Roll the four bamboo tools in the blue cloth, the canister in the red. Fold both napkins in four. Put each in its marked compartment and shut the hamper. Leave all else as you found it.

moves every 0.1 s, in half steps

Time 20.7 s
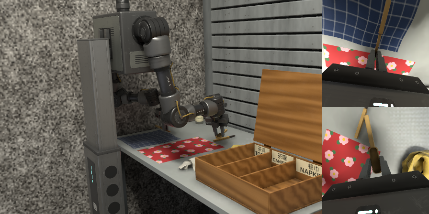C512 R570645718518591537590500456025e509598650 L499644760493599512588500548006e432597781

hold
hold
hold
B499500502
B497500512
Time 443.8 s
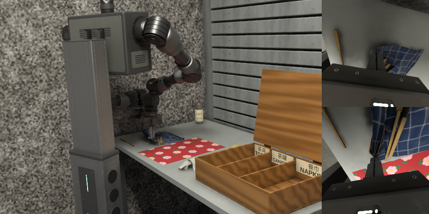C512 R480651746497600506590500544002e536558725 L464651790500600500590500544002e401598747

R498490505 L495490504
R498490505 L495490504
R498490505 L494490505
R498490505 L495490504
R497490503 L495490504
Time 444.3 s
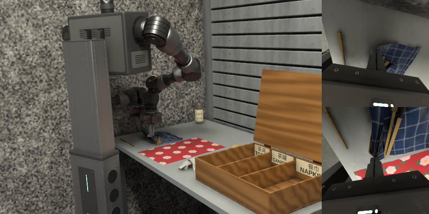C512 R480649747497600506590500544002e536557727 L463649791500600500590500544002e400598748

R498490505 L495490504
R498490505 L494490505
R498490505 L495490504
R496490506 L496490506
R498490505 L496490506
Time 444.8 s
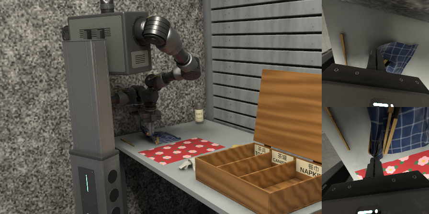C512 R479646749497600505590500544002e536555728 L462646793500600500590500544002e399598749

R498492505 L495492504
R499496503
hold
hold
hold
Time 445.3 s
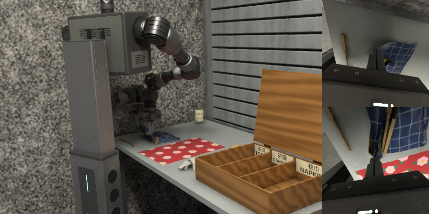C512 R479645749497600505590500544002e535555728 L461645793500600500590500544002e398598749

hold
hold
R503500501 L503500501
R508500503 L505500502
R511498506 L509500505
R511498506 L509500505
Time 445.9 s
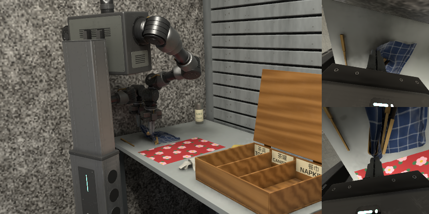C512 R480645750497600505590500544002e536554728 L462645793500600500590500544002e399598750

R510498507 L509500505
R509500505 L509500505
R511500504 L509500505
R511500506 L508500503
R511500506 L508500503
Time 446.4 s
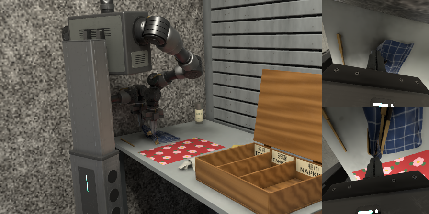C512 R483645751497600505590500544002e538553728 L464646795500600500590500545002e402598751

R511502506e505492502 L508500503
R511502506 L508500503
R511500506 L508500503
R511500504 L507500506
R509502505 L507502506
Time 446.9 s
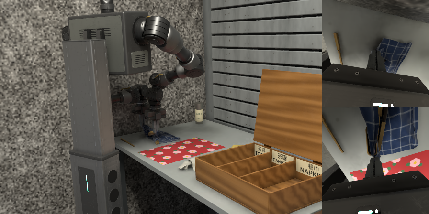C512 R486645753497600505590500544002e540552728 L466646795500600500590500544002e404597752

R509502505 L509502505
R509502505 L508502503
R511502506 L508502503
R511502506 L508502503
hold
